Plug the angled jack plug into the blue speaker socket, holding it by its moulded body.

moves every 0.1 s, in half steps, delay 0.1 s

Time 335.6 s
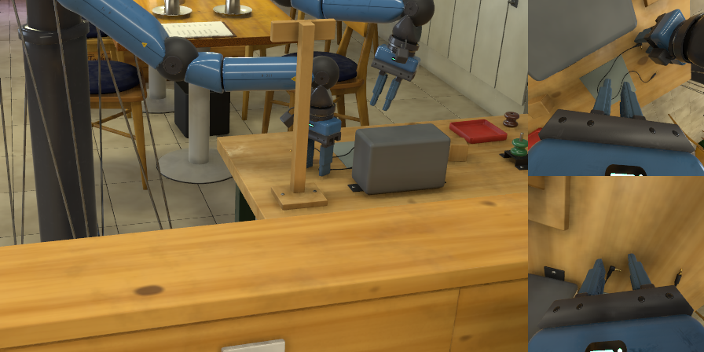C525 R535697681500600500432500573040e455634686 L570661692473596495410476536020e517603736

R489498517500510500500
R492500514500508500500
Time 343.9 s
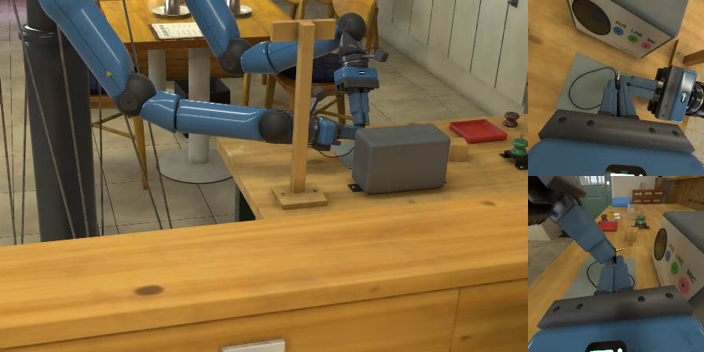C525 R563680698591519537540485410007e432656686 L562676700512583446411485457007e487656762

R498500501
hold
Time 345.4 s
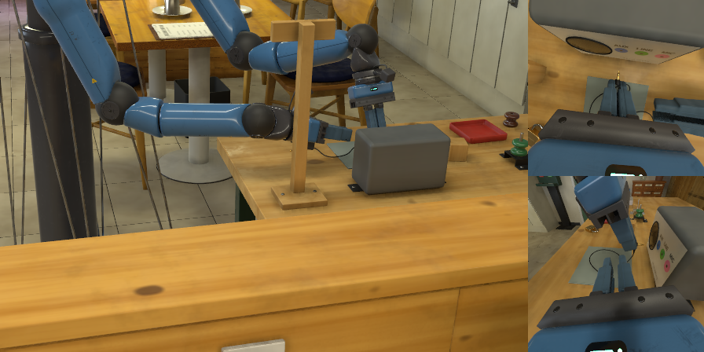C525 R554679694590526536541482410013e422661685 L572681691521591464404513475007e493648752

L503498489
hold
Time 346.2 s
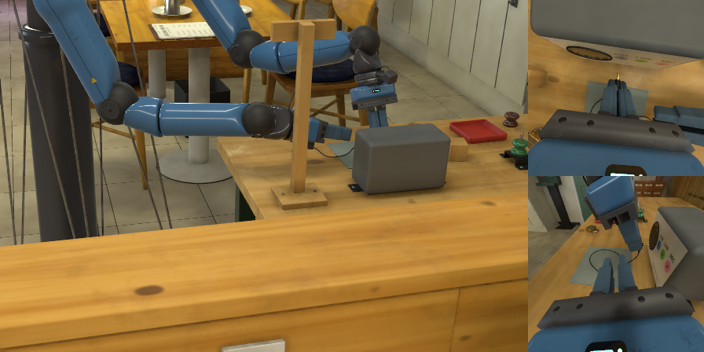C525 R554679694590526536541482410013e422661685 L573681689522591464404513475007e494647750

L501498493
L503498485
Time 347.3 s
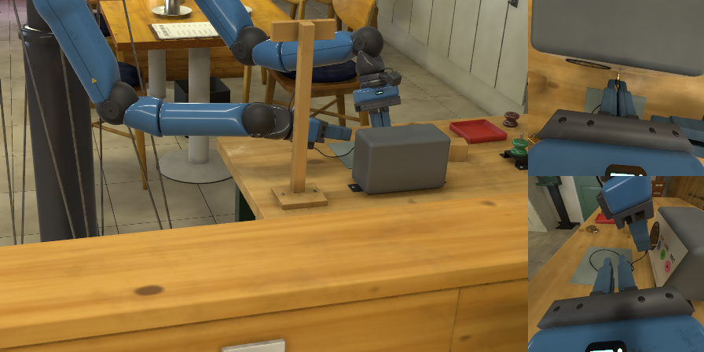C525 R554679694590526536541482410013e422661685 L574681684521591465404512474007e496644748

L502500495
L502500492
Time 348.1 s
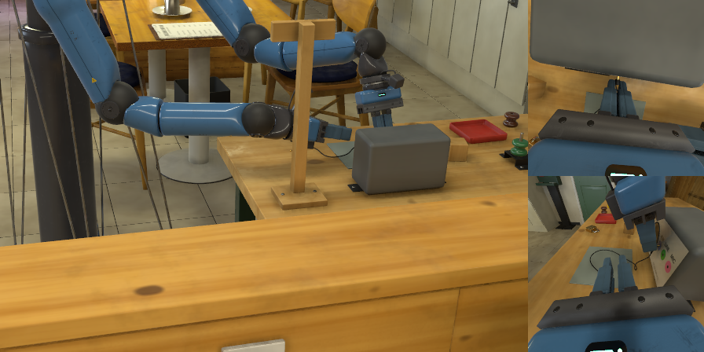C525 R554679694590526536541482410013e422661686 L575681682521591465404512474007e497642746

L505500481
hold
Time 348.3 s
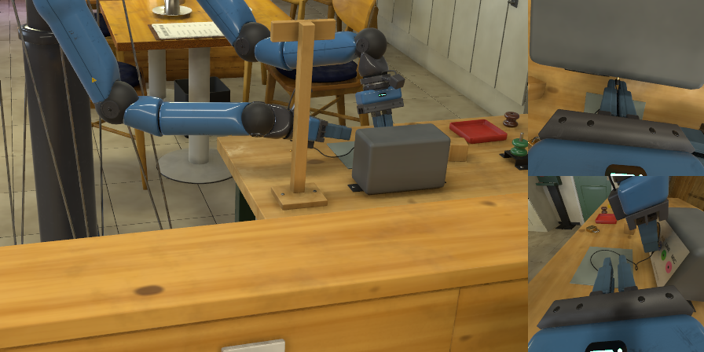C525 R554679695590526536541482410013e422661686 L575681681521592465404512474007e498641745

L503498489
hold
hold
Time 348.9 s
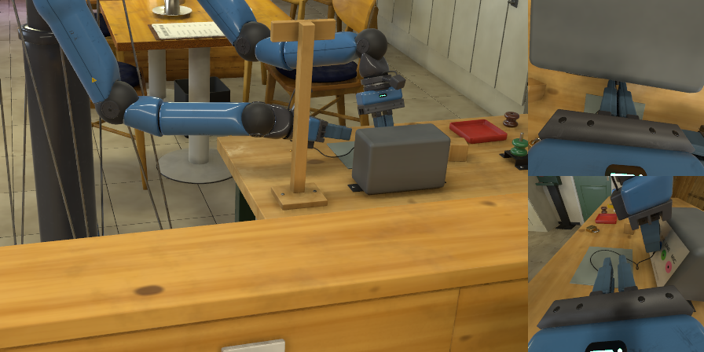C525 R554679694590526536541482410013e422661686 L575681680521592465404512474007e498641745

L499498503
hold
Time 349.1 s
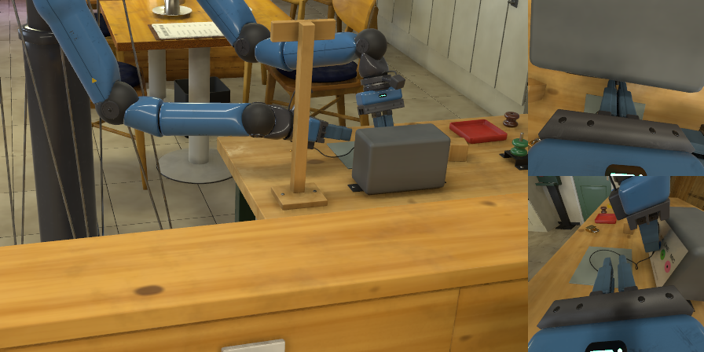C525 R554679694590526536541482410013e422661685 L575681680521591465404512474007e497641745

R498498501
L497498504
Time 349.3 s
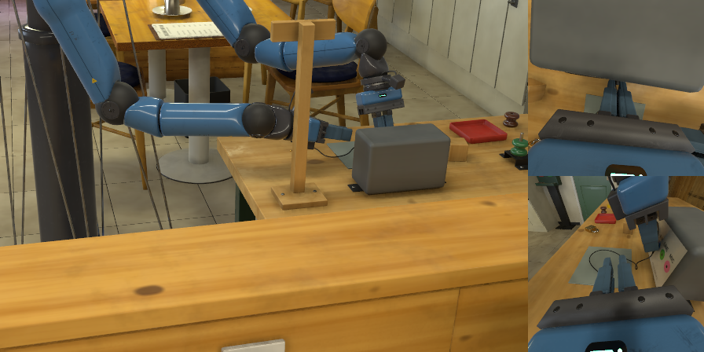C525 R554679694590526536541482410013e422661685 L575681680521591465404512474007e497641745

hold
hold
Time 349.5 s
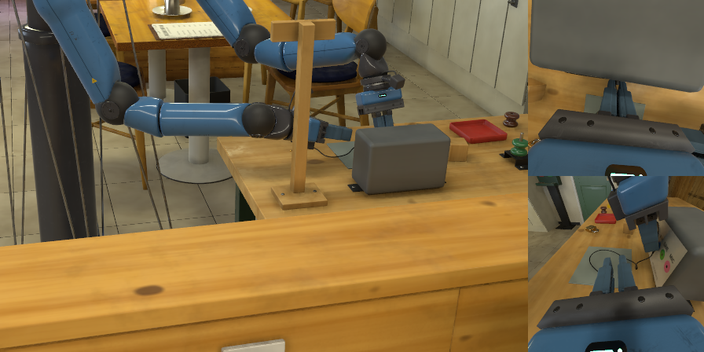C525 R554679694590526536541482410013e422661685 L575681680521591465404512474007e497642745

L498498505500500500510
L499498503500500500508
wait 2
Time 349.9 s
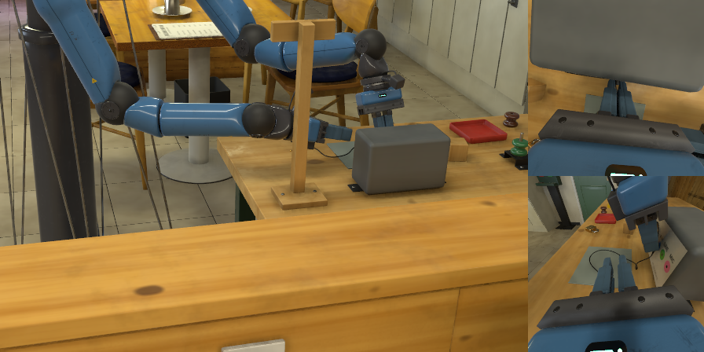C525 R554679694590526536541482410013e422661685 L575681680521591465404512474007e497642745

hold
R498500501 L499500503
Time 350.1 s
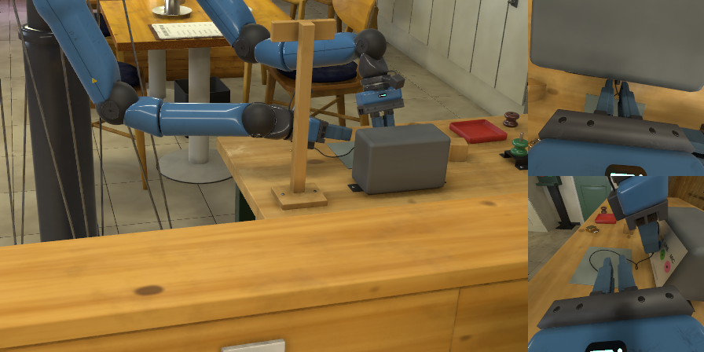C525 R554679694590526536541482410013e422661685 L575681681521591465404512474017e497642745

L497500504
L494496515
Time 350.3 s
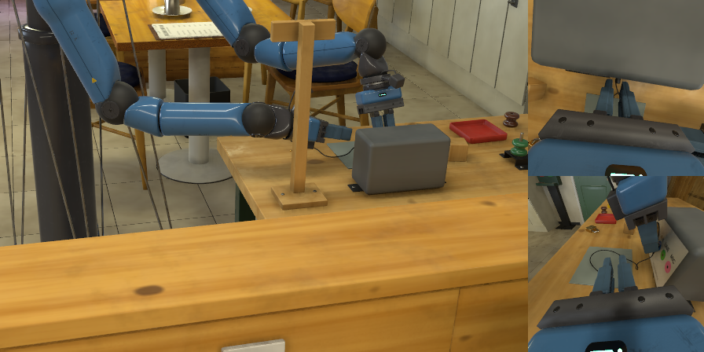C525 R554679694590526536541482410013e422661686 L575681681521591465404512474015e497642746

L490490526500500500525
L486486537
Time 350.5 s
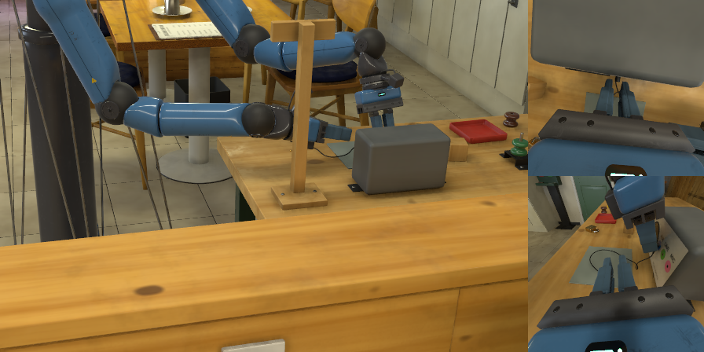C525 R554679694590526536541482410013e422661686 L575681682521591465404513474015e497643746

L484482545
L481480556
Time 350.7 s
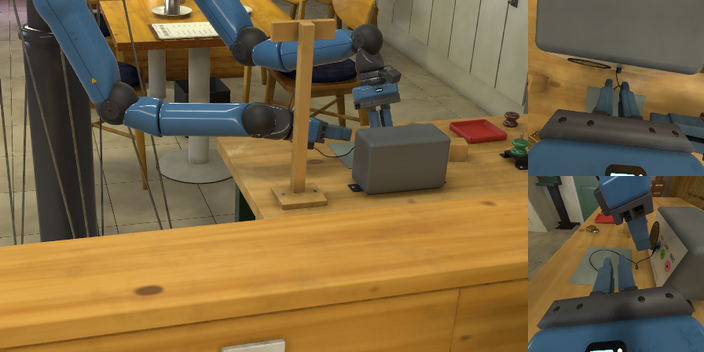C525 R554679694590526536541482410013e422661685 L574679686521591465404513474015e495645749

L479480562
L486488540
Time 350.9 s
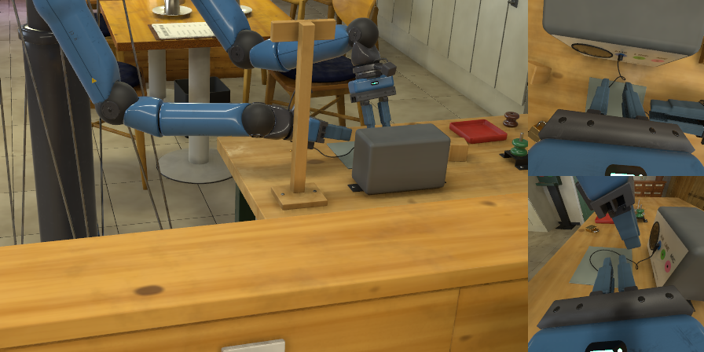C525 R554679694590526536541482410013e422661686 L572677692522591464404513474034e493648752

L496496514
hold
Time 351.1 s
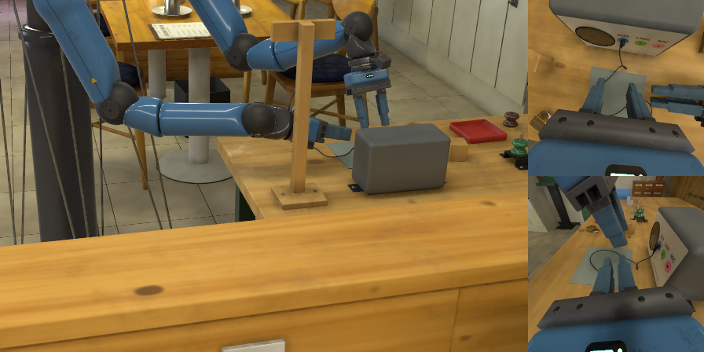C525 R554679694590526536541482410013e422661686 L570675698522591464404513474040e492650755

hold
hold
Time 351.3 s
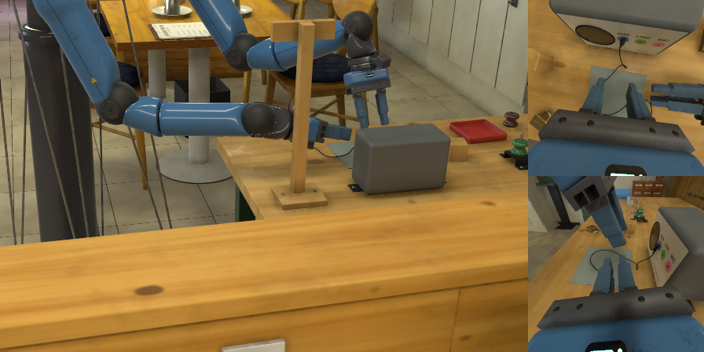C525 R554679694590526536541482410013e422661686 L570676698521591464404512474040e492650755

R500498500
hold
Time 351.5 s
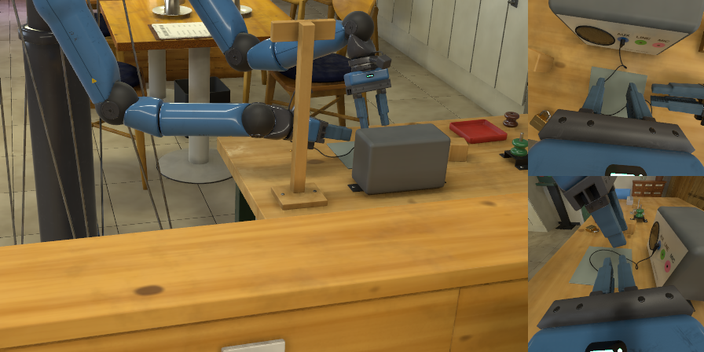C525 R554679694590526536541482410013e422661686 L570676697521591465404512474040e492650755

hold
hold
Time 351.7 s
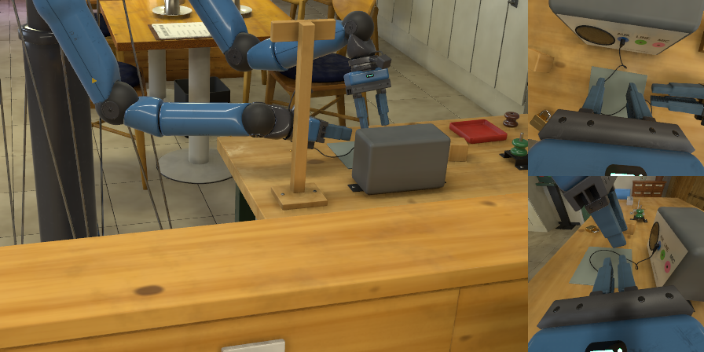C525 R554679694590526536541482410013e422661685 L570676698521591465404512474040e492650755

hold
hold
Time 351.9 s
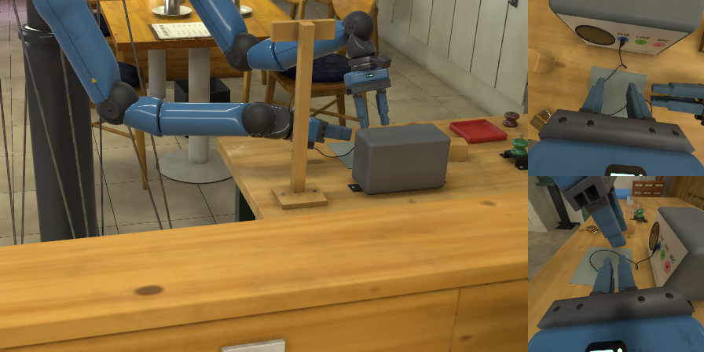C525 R554679694590526536541482410013e422661685 L570676698521591465404512474040e492650755

hold
hold
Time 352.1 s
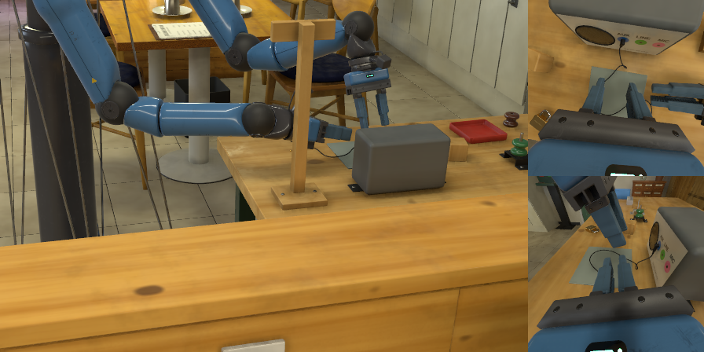C525 R554679694590526536541482410013e422661685 L570676698521591465404512474040e492650755

hold
hold
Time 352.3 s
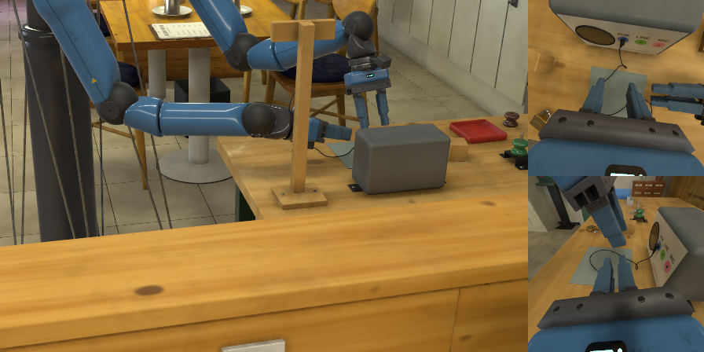C525 R554679694590526536541482410013e422661685 L570676698521591465404512474040e492650755

done
